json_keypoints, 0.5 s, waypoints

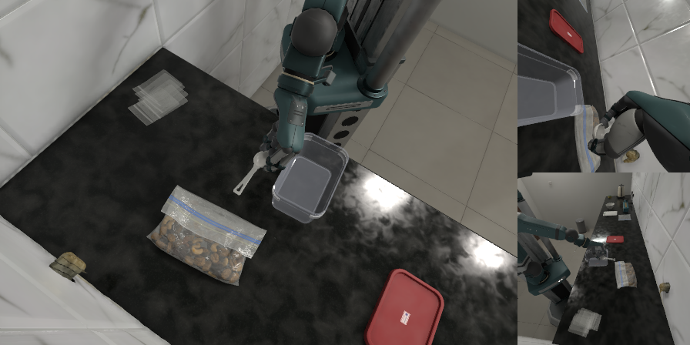R 327 418 156, 42 3 -91, 9 99 8, 18, tips 15 23 125, 15 69 125, 6 44 70. Camera 469 699 717, -19 -40 -90, -97 21 11
{"arm": {"points": [277.2, 414.3, 265.0, 325.6, 399.4, 154.6, 329.1, 437.3, 157.5], "thumb": [15.5, 23.2, 124.7], "index": [15.0, 69.1, 125.2], "middle": [6.3, 43.6, 69.5]}}

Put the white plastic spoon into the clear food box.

{"arm": {"points": [177.3, 416.2, 258.1, 218.6, 408.5, 145.1, 216.9, 431.8, 145.3], "thumb": [15.6, 27.8, 123.6], "index": [15.3, 65.0, 124.5], "middle": [6.2, 43.6, 69.4]}}
